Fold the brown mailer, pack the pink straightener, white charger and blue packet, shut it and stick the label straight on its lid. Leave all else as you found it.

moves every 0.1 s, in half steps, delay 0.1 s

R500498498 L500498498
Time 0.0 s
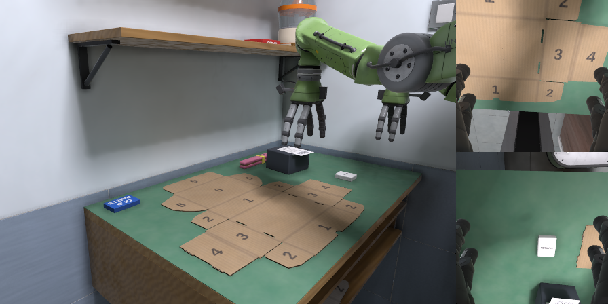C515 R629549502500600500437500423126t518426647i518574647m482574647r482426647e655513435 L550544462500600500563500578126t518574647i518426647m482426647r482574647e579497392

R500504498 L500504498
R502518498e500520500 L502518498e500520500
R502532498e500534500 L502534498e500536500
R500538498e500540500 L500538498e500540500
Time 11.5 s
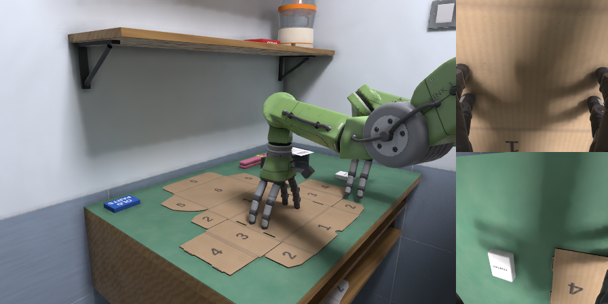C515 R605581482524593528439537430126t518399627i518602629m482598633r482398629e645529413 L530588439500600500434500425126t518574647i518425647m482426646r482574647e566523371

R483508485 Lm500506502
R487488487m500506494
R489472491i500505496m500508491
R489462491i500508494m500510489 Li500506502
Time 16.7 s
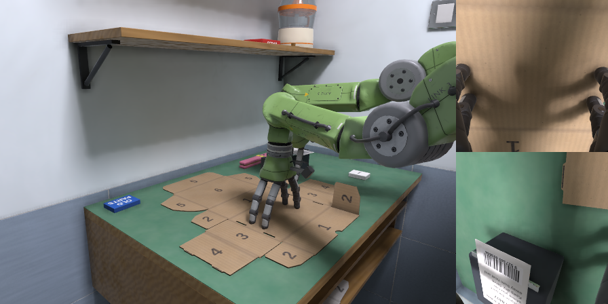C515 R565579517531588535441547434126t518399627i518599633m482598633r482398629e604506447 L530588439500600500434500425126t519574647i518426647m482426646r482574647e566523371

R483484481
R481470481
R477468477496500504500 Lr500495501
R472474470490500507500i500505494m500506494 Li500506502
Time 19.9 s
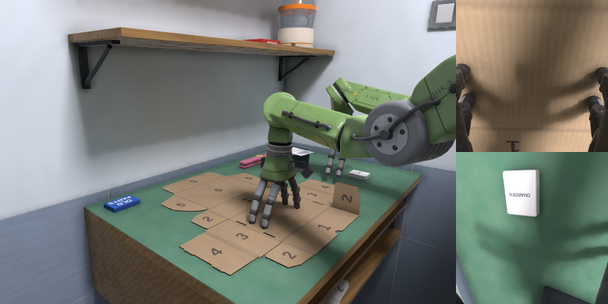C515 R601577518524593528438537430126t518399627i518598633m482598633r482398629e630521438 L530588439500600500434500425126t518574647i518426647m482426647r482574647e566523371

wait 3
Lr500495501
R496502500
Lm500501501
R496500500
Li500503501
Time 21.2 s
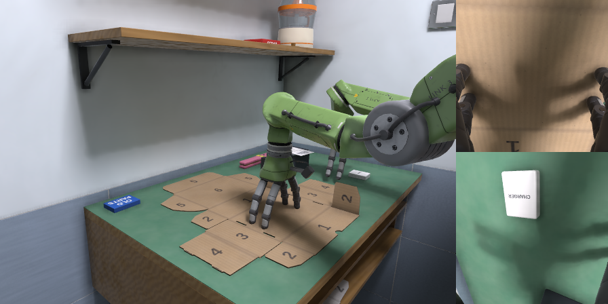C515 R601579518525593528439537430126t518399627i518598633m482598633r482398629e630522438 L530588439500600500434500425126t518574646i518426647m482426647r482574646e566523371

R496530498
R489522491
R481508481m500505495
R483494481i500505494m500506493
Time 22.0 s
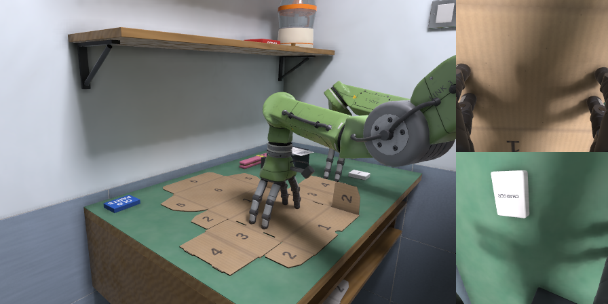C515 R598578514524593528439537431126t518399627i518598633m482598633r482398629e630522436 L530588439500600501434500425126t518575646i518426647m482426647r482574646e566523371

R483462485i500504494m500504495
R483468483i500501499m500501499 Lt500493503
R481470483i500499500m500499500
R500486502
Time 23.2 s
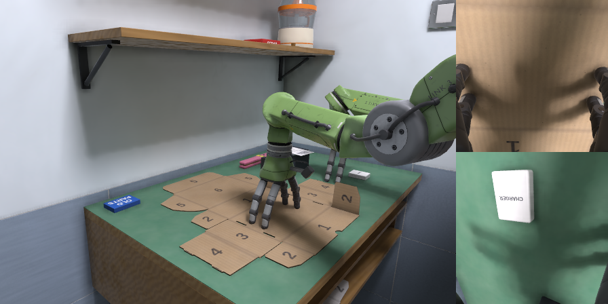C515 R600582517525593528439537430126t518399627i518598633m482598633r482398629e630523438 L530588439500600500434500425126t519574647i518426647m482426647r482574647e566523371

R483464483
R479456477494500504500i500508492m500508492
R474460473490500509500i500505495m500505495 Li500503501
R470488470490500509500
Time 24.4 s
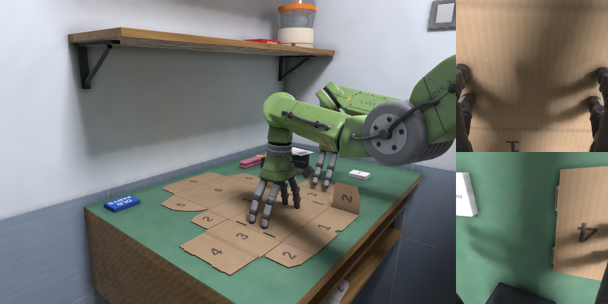C515 R586580500517596520436527428126t518399627i518598633m482598633r482398629e627523432 L530588439500600500434500425126t518574647i518426647m482426646r482574647e566523371

R470462470485500513500
R462472458487500511500
R459484454485500511500
R472496468488500509500
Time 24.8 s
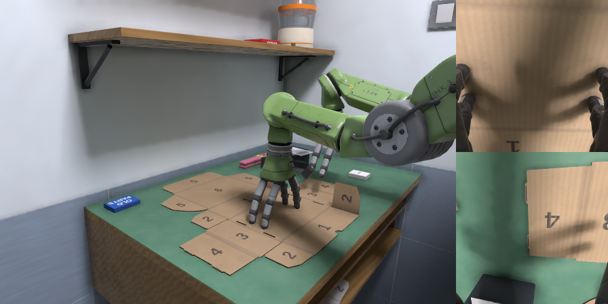C515 R579573493507599509434512426126t518399627i518598633m482598633r482398629e627521433 L530588439500600500434500425126t518575647i518426646m482426647r482574647e566523371

R485498489494500504500 Lm500502501
hold
hold
hold
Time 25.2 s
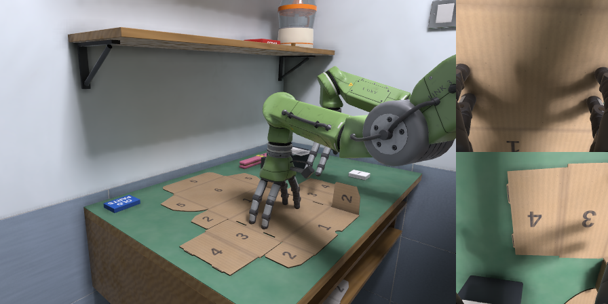C515 R576573490504600505434507425126t518399627i518598633m482598633r482398629e627521432 L530588439500600500434500425126t518575647i518426646m482426647r482574647e566523371

hold
R498502500t500500501i500504496m500503496
Rt500505506i500498501m500498501r500506505
Rt500515512i500490506m500490506r500515511
Rt500523516i500484510m500484510r500524516
Rt500522514i500485509m500485509r500523514
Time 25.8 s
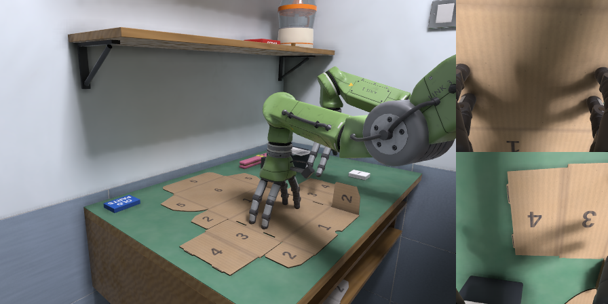C515 R576573490504600505434507425126t518404633i518593637m482593637r482403633e627521432 L530588439500600500434500425126t518575647i518426646m482426647r482574647e566523371

Ri500490504m500490504
Ri500496501m500496501
Ri500500498m500501498
Ri500503497m500503497 Li500503502r500495502
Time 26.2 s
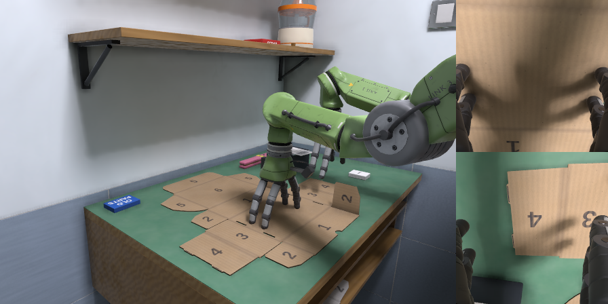C515 R576573490504600505434507425126t518426647i518572649m482572649r482425646e627521432 L530588439500600500434500425126t518575647i518426646m482426647r482574647e566523371

R501502516i500501498m500501498
R509504552
R515506583
R520508597 Lt499495501
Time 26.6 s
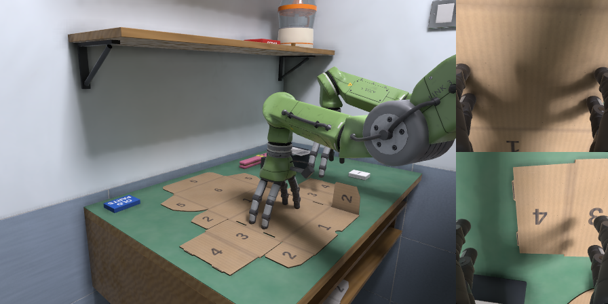C515 R577573494504600505434507425126t518427647i518574647m482574647r482426647e626520435 L530588439500600500434500425126t518574647i518426647m482426647r482574647e566523371

R525512591 Li500503501
R536524578
R544536562
R537546544
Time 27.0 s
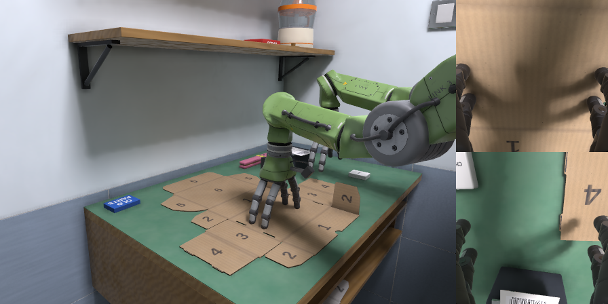C515 R583576513505600505434506425126t518426647i518574647m482574647r482426647e624516447 L530588439500600501434500425126t518574646i518426647m482426647r482574647e566523371

R524548529
R511546513
R498536498 Lt500494503i500503501
R485520483
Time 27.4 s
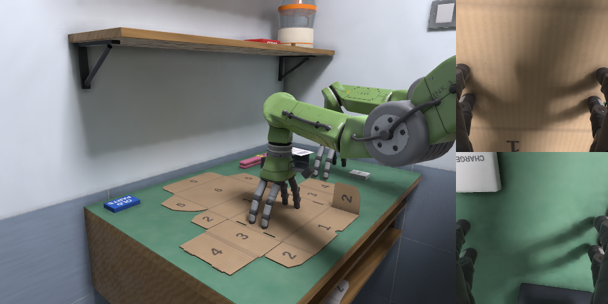C515 R589585520504600505434506425126t518426647i518574647m482574647r482426647e626515451 L530588439500600501434500425126t518575646i518426647m482426647r482574647e566523371

R479500477
R483484481i500501499m500501499
R489472487i500506497m500506497 Lt500493502m500501500
R489462487i500510496m500510496
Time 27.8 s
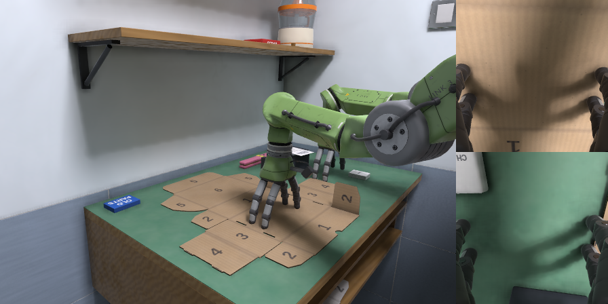C515 R587585517504600506434507425124t518426647i518566649m482566649r482426647e625516449 L530588439500600500434500425126t518575646i518426647m482427647r482575646e566523371

R487462485i500512496m500512496
R483464481i500513495m500513495
R481466477i500514495m500514495
R476470473i500514494m500514494
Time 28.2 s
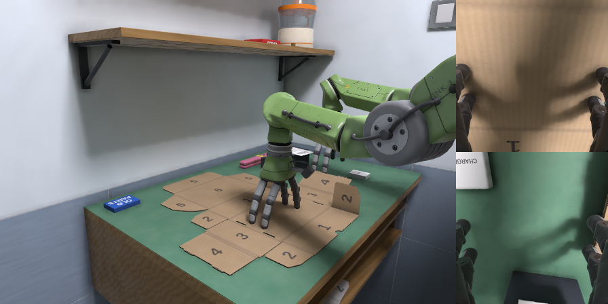C515 R586577516504600506434507425125t518427647i518568649m482568649r482426647e625516448 L530588439500600500434500425126t519575646i518426646m482426646r482574647e566523371

R479478475i500514494m500514494 Lr500494502
R485492483i500513494m500513494
Lt499493503m500501501
hold
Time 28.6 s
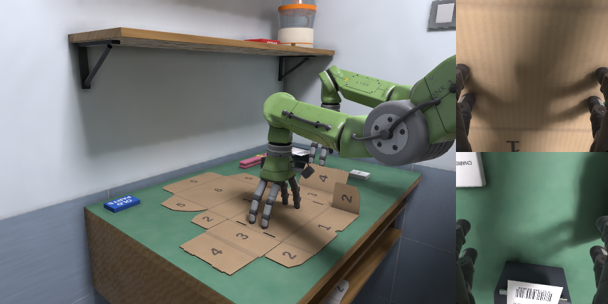C515 R583572512504600505434506425126t518426647i518578645m482578645r482426647e624515446 L530588439500600500434500425126t519574646i518426646m482426646r482574647e566523371

R496500498i500502500m500501500
Ri500499501m500499501
R502502506i500497502m500497502 Lr500495502
R519508525i500496502m500496502
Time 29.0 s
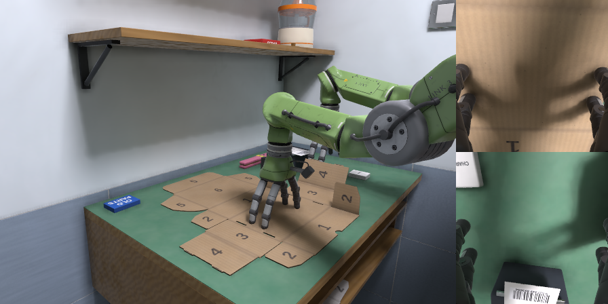C515 R582572512504600505434507425126t518426647i518582643m482581643r482426647e624515446 L530588439500600500434500425126t518574647i518426646m482426646r482574647e566523371

R530518538i500496502m500495502 Li500504502
R530538536i500496501 Lm500502501
R521554525i500496501m500496501
R513562515
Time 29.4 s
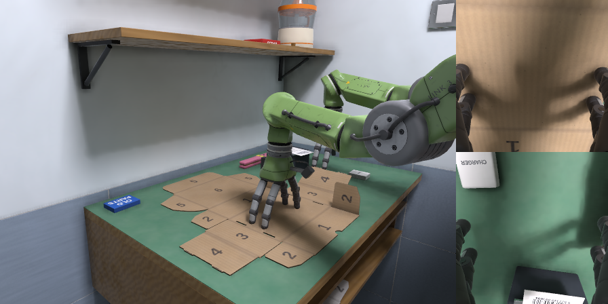C515 R588576518504600505434507425126t518426647i518577646m482576646r482426647e625515450 L530588439500600500434500425126t518574647i518426647m482426647r482574647e566523371

R500552504
R489528489
R481500479 Li500504501m500502501
R481472479 Lt500494502r500495502
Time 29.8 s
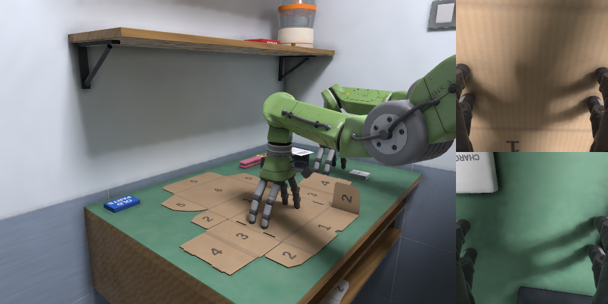C515 R589586519504600505434507425126t518427647i518574646m482574646r482426647e626516451 L530588439500600500434500425126t518574647i518426647m482426647r482574647e566523371

R481456481498500502500
R476456473492500506500m500502500
R470472468488500509500 Li500504502r500495502
R466506464490500507500m500503500
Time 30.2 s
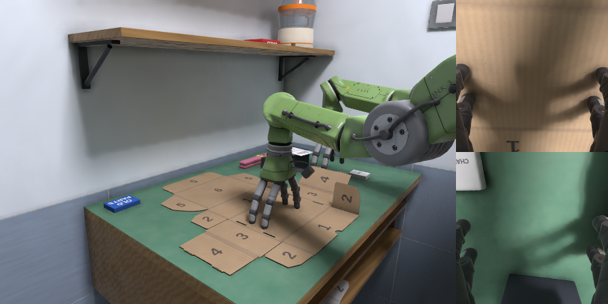C515 R585579514502600503434504425126t518426647i518573647m482572647r482426647e625516448 L530588439500600500434500425126t518575646i518426646m482426647r482574647e566523371

R466536464492500504500m500502499
R468552464498500500500i500502499
R470544470504500498500i500503499
R477520475m500499500
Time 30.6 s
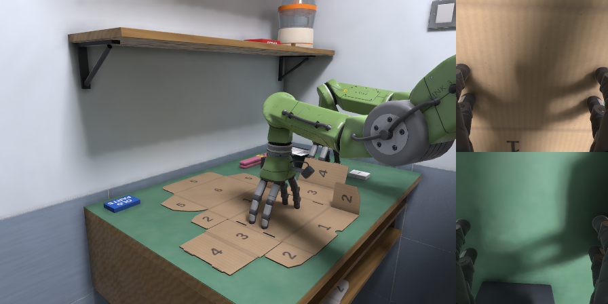C515 R577585506499600499434498425126t518427647i518573647m482575647r482426647e623518445 L530588439500600500434500425126t518575646i518426647m482426647r482574647e566523371

R481494481498500502500
R483474483485500513500
R479466477477500519500 Lm500502500
R472462472477500519500m500502499
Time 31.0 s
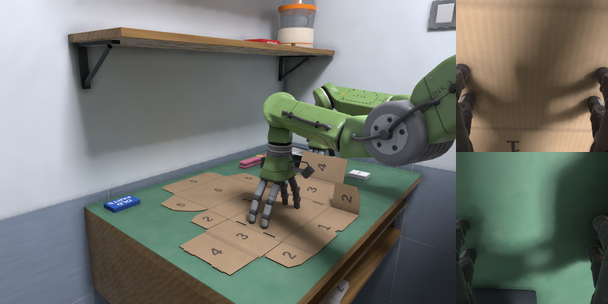C515 R573583501493600493434490426126t518427647i518574647m482573647r482426647e624518445 L530588439500600500434500425126t519575646i518426647m482426647r482574647e566523371

R464464462483500515500
R459470456488500509500m500501500 Lt499493503
R464480458494500504500 Lm500502501
R477490477i500503499m500501500
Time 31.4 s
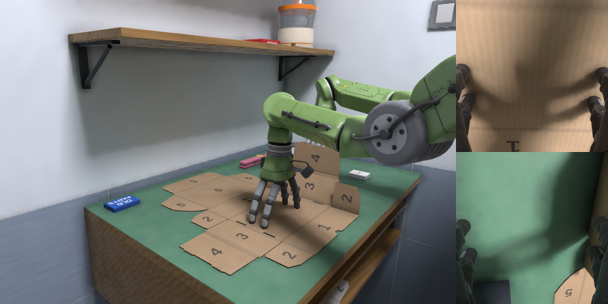C515 R567576494485597483435477427126t518427647i518573647m482573647r482426647e623518444 L530588439500600500434500425126t519575646i518426647m482426646r482574646e566523371

hold
R498502500
hold
Lt500493502
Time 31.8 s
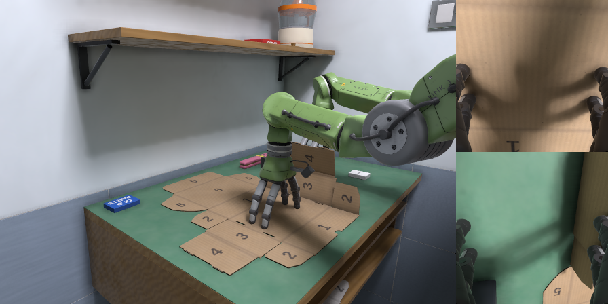C515 R564575491484597482436476427126t518427647i518574647m482574647r482426647e623518443 L530588439500600500434500425126t518574647i518426647m482426646r482574647e566523371

R500498498 Li500505502
R511478487502500498500 Lt500494502
R525450475506500494500
R530432466508500492500i500503498 Lm500502502
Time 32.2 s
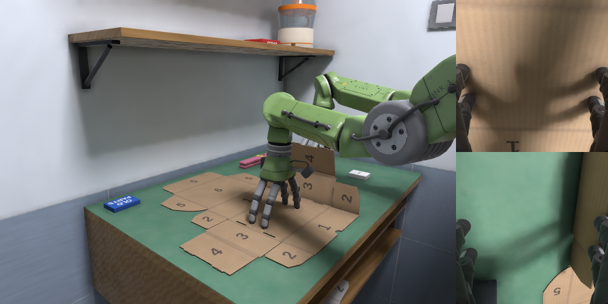C515 R565573490484597483435476427126t518427647i518574647m482574647r482426647e624518442 L530588439500600500434500425126t519575646i518426647m482426646r482574647e566523371

R528426466510500491500
R513416473511498487500e501466476 Le504508494
R493408478513498485500i500502499e485440485 L501526490e504510494
R472434472511500487500 L499508490
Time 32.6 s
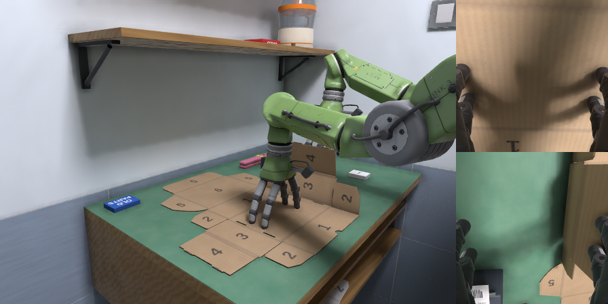C515 R571557484490599490434486426126t518426647i518575646m482574647r482426647e627516435 L530588439500600501434500425126t519575647i518426647m482426647r482574647e566523371

R460476458507500490500e481470479 L493484486t499494502e502508494
R455498450506500492500i500499501 L469460480498500500500m500503501
R457500444506500494500i500498501 L438438473498500502500t499500500i500500499m500501500r500501500
R457502440506500498500 L422440464498500504500t500504499i500497499m500499499r500503499
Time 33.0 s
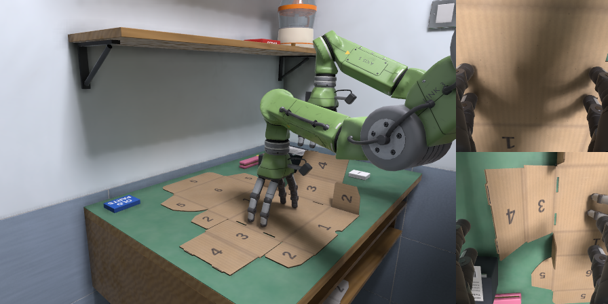C515 R564550477498600497434496425126t518426647i518576645m482574647r482426647e622509431 L527584437500600499434499425123t518569648i518430648m482427648r482570648e566524370

R452512437504500498500 L416452459496500504500t501505498i500496498r500504498
R446522435 L409472453i500497499
R442528433 L401486452496500502500r500502499
R442536433 L397494450
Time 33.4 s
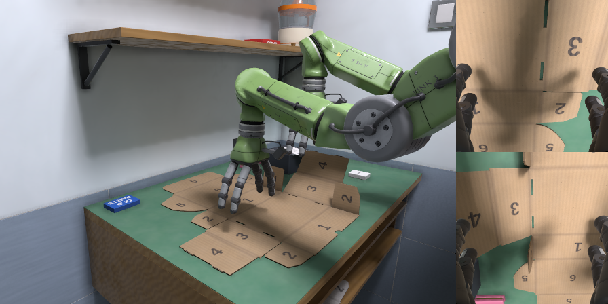C515 R553552464501600500434500425126t518426647i518574646m482574647r482426647e617510427 L509574429498600498434497425126t518573647i518427647m482427647r482573647e558520370

R446540435 L399494448496500502500
R459562448 L403496445
R476588467 L405498447498500504500
R489596483 L409512447
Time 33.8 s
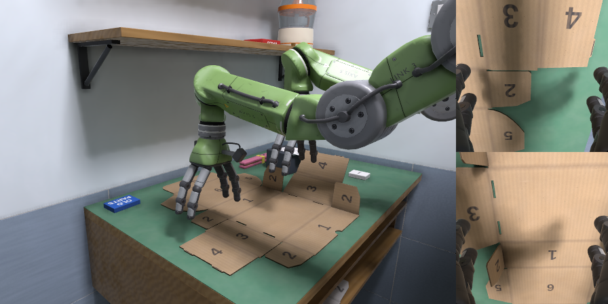C515 R541562451501600500434501425126t518426647i518574646m482574647r482426647e611514423 L486573418497600495434495425126t519574647i518426647m482426647r482574646e546515369

R498590492 L415526451e444458495
R502580498 L444542465e458466498
R504572502 L477552483e476480503
R504562502 L500552496
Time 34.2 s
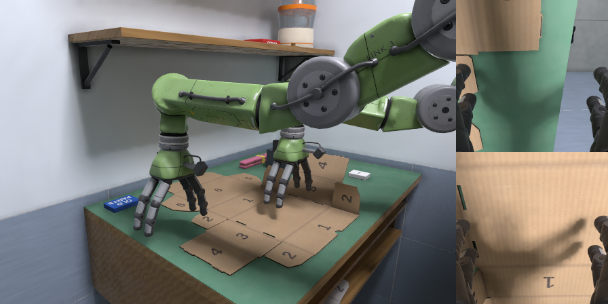C515 R539581448501600500434500425126t518426647i518574646m482574647r482426647e611519421 L469579408497600495434494425126t519574647i518426647m482426647r482574646e535507368

R504548502 L508538504
R504530500 L508520504
L504510502
Rr500502501
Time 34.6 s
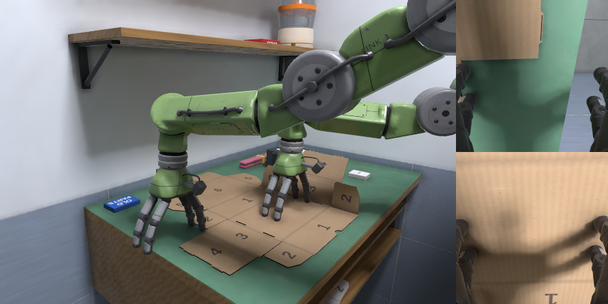C515 R539588449499600500434500425126t519425646i518574646m482574647r482424646e611521422 L469587408496600495434493425126t519574647i518426647m482426647r482574646e533506369

Rr500503501
Rt500503501 Li500499500
Rr500504501 L507502512
Ri500500501 L513502523
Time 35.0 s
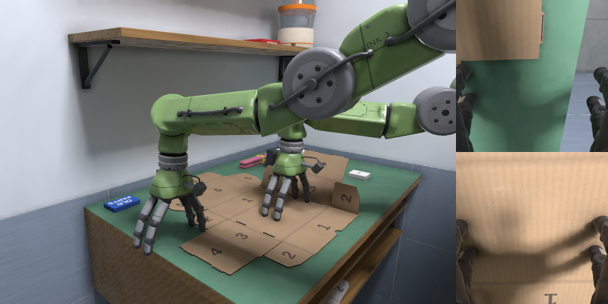C515 R539588449499600500434500425126t519424646i518574646m482574647r482424646e611521422 L469587408496600496434494425126t519574647i518426647m482426647r482574646e533505369

Rt499504502r500505502 L513490521
Rr500505502 L509474516m500496498
L509462514i500492497m500493497
Rt499505502r500506502 L511458515i500490496m500490496
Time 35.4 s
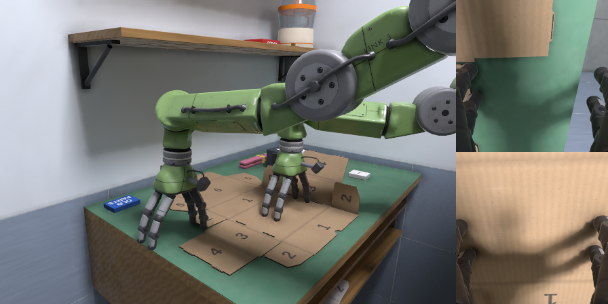C515 R539588449499600500434499425126t519424646i518574647m482574647r482424646e611521422 L471585411496600495434493425125t519574646i518433649m482433649r482574646e535506370

L515456519i500489496m500489496
Rt499506503r500507503 L522456527i500487495m500488495
L528462534i500486495m500487495
Ri500500499m500500499 L534470542i500486494m500487495
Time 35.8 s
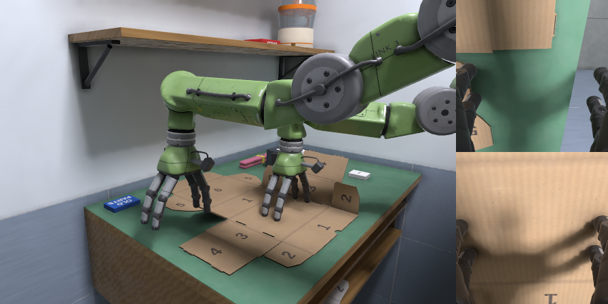C515 R539588449500600500434499425126t519424646i518574647m482574647r482424646e610521422 L473575413495600495434493425126t519574647i518432649m482431648r482574646e537507370

Rt499506502r500507503 L541484548i500487494m500488495
L543498550m500499499
Rt499507502 L541508548m500505502
Ri500499501m500499501r500507503 L539514546i500501500m500508503
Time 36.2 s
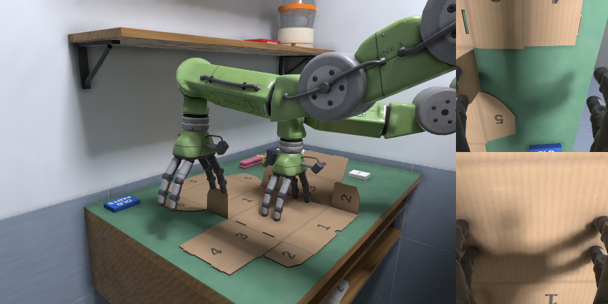C515 R539588449500600500433500425126t518425647i518575646m482575646r482425646e610520422 L481570422496600496434494425126t519574646i518418643m482418643r482574646e540507374

L534522542i500502501m500509504
L530532536i500503501m500509504
Ri500497501r500507502 L526542531i500503501m500509504
Rm500498501 L521550525i500503502m500510504
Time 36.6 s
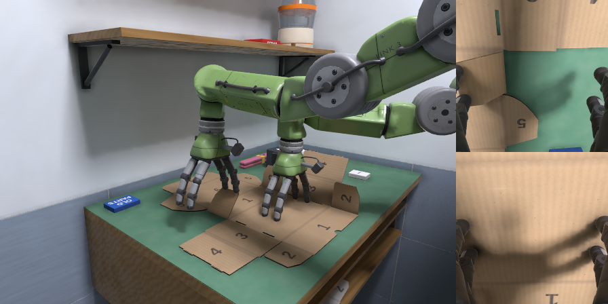C515 R539588449500600501433501425126t518426647i518576646m482575646r482426647e610520422 L489574431496600495434494425126t519574646i518421644m482421644r482574646e544506379

Ri500497502m500497502 L515552517i500504502m500510504
L509546512m500511504
Ri500496502 L502504504i500505502m500512505
Ri500496502 L494452496i500505502
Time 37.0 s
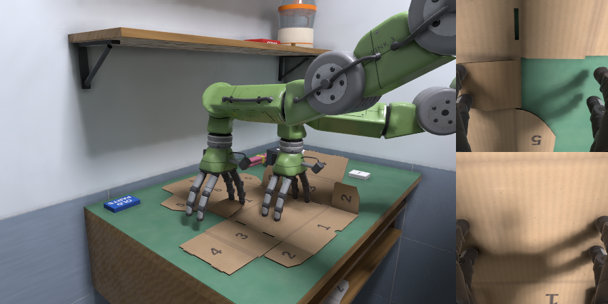C515 R539588449500600501433500425126t518426646i518576646m482575646r482426646e610520422 L493584436496600495434494425126t519574647i518423645m482423645r482574646e544505382

Ri500496502m500496502 L483426485i500502501
Ri500496502 L474428471m500499500
Rt499507503 L471442454i500499500m500494498
R508530500i500496501m500496501 L472458437m500493497
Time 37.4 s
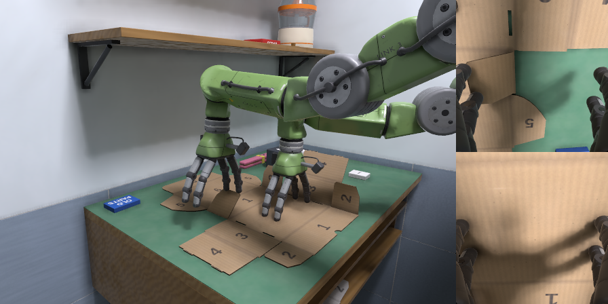C515 R539588449500600500433500425126t518425646i518575647m482575647r482426646e610521422 L490571432495600496434494425126t519574647i518427647m482433650r482574646e545507379

Ri500495501 L493480416
Rt499508502r500508503 L516496399498500500500
L536508392496500500500
Ri500495502 L544514393494500502500
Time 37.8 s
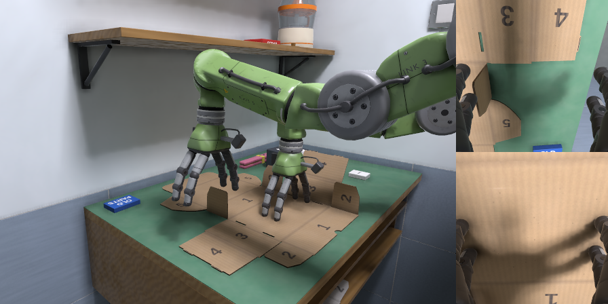C515 R539588449500600500433500425126t519425646i518575646m482575646r482425646e610521422 L489566415495600496434493425126t519574647i518426647m482427647r482574646e548514367

L548520397
Rt499509503 L546524399496500500500
Ri500494503m500495502 L545534407
L539548416498500496500
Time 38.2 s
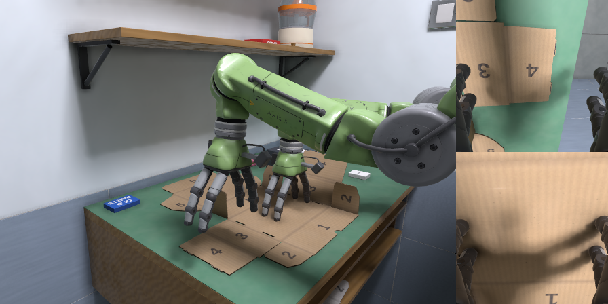C515 R539588449500600501433500425126t519425646i518575646m482575646r482426646e611521422 L498569393493600494434491425126t519574647i518426647m482426647r482574646e562524352

L536558424500500496500
Rt499509504 L534560432502500496500
Rm500495502r500508504 L526558456
Ri500493503 L517556485
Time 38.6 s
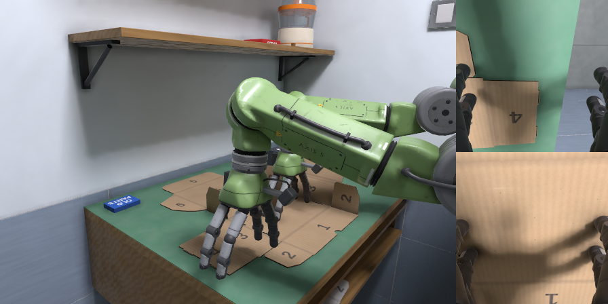C515 R539588449500600500433500425126t519425646i518575646m482575646r482426646e610521422 L507580376495600495434493425126t519574647i518426647m482426647r482574646e574530340

L514538507
Rt499510503m500495502 L515516517
L513492517
Rm500495502r500509502 L509476514i500495498m500495498
